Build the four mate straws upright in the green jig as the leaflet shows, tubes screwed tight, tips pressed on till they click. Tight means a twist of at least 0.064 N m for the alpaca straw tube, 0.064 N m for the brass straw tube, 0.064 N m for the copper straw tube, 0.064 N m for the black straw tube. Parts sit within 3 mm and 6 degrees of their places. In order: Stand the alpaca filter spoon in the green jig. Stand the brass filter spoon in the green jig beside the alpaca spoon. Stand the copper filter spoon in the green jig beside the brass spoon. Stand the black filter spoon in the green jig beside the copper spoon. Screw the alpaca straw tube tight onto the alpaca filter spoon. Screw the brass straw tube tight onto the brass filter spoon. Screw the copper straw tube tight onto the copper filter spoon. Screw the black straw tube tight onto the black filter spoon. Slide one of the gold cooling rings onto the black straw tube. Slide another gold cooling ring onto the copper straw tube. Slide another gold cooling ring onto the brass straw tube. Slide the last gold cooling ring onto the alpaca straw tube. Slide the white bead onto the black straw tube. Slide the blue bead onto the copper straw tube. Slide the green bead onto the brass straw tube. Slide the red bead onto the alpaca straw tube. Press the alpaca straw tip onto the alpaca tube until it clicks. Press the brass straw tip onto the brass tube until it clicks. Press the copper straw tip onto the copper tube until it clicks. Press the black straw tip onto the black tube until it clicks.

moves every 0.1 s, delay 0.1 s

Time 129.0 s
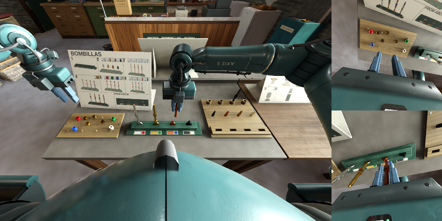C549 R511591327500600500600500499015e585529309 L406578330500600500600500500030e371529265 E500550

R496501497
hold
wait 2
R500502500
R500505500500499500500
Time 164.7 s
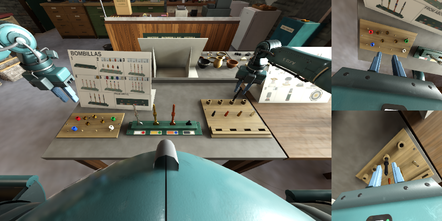C549 R601600366500600499586499450028e611540293 L406577330500600500600500500030e371529265 E500550

R500519500
R500515500
R500508500
hold
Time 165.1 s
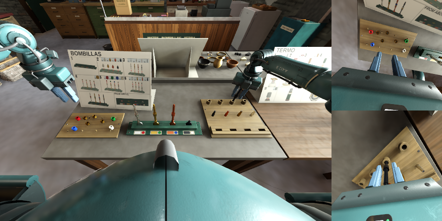C549 R601609366500600499586500450028e611543293 L406577330500600500600500500030e371529265 E500550

R500500500
hold
R500500500500500500481
hold
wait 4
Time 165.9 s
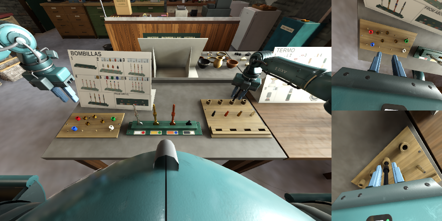C549 R601610366500600499586500450024e611543293 L406577330500600500600500500030e371529265 E500550

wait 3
R500500500500500500493
hold
hold
R500488500
R499475500
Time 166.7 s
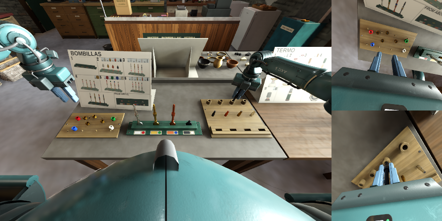C549 R601610366500600499586500450015e611543293 L406577330500600500600500500030e371529265 E500550

R496464498501498500500e505480498
R490462494500496500500e506480495
R479466487500493500500
R467473480500492500500
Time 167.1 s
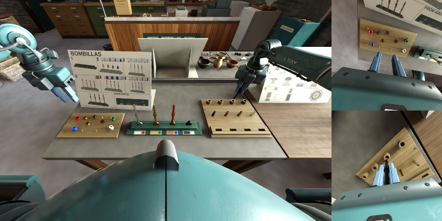C549 R600599366500600500587500451015e613537292 L406577330500600500600500500030e371529265 E500550

R459482476500491500500
R455488474499491500500
R454493473499491500500
R453496474499491500500
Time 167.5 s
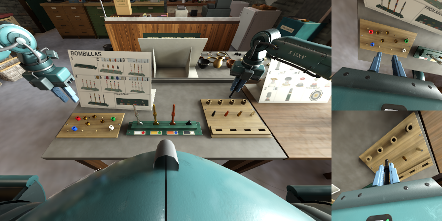C549 R583589356501600500593499463015e616534289 L406577330500600500600500500030e371529265 E500550

R453499473499491501500
R452500473499491501500
R453502473500491501500
R453503473500490500500
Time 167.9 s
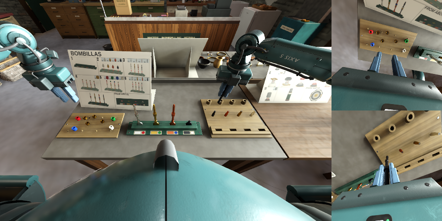C549 R564587345500600500597500476015e614534290 L406577330500600500600500500030e371529265 E500550

R454504473500491500500e485498514
R454504474499491500500e482496516
R455505474499491501500e481499516
R457506476500491501500
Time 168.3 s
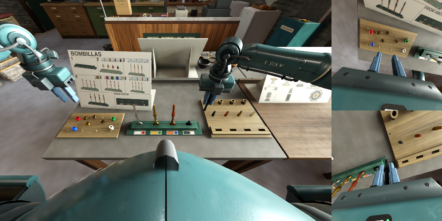C549 R545589334501600500599499489015e609533295 L406577330500600500600500500030e371529265 E500550

R465505480500493500500
R475503486500495500500
R488502492
R496501497
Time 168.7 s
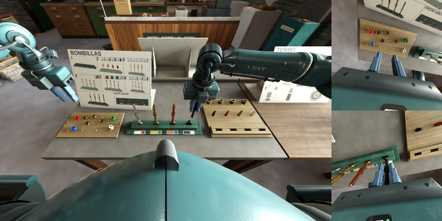C549 R530590326501600500600499499015e601533301 L406577330500600500600500500030e371529265 E500550

hold
hold
hold
R500502500
R500505500
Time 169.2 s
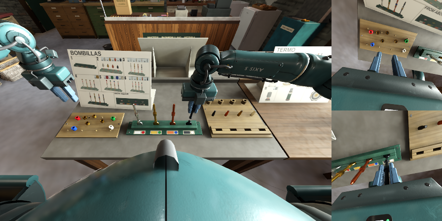C549 R529590325500600500600500499015e600533302 L406577330500600500600500500030e371529265 E500550

R499508500
R499509500
R500509501
R500509500
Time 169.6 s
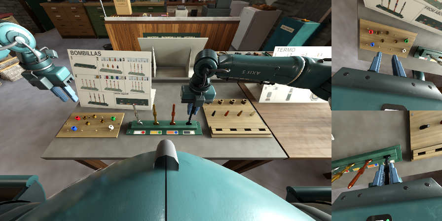C549 R529594325500600499600500499015e600535302 L406577330500600500600500500030e371529265 E500550

R500508500
R500506500
hold
hold
